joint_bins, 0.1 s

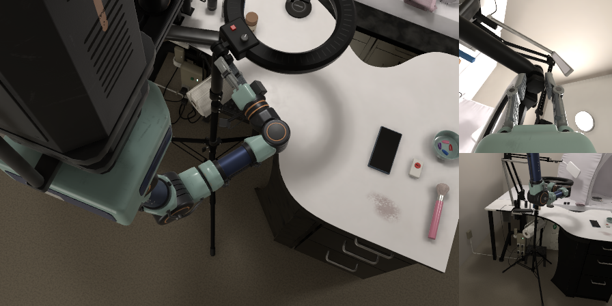R joints 36 6 88 90 -90 -33, 446 -36 1100, 59 81 0, -50 37 79, 35. Torso joints 499. Base. Camera -171 -225 2230, 33 7 -94, 37 -93 6

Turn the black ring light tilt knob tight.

128 127 130 128 129 159 0 128 128 128 128
